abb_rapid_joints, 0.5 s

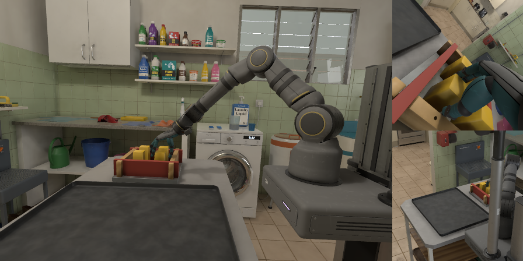R joints 47 39 16 96 55 16 -87, 546 -241 92, 11 -3 -99, 99 -2 11, 59, tips 8 6 104, 22 78 107, 2 78 109. Torso joints 550. Base. Camera 403 606 325, 1 -99 -15, -100 -1 4
MoveAbsJ [46.8,38.9,15.7,95.7,55.0,16.1,-86.8], vmax, fine, tool0;
g_MoveTo 58.7;
Set_thumb [8.3,6.3,104.3];
Set_index [22.3,77.5,107.5];
Set_middle [2.1,77.6,108.6];
Set_torso [549.7];
Set_base [0.0,0.0,0.0];

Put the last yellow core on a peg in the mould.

MoveAbsJ [43.1,34.1,11.0,95.6,51.5,20.4,-79.9], vmax, fine, tool0;
g_MoveTo 59.2;
Set_thumb [8.2,6.2,104.2];
Set_index [18.9,82.1,106.2];
Set_middle [2.1,78.2,108.6];
Set_base [0.0,0.1,0.0];
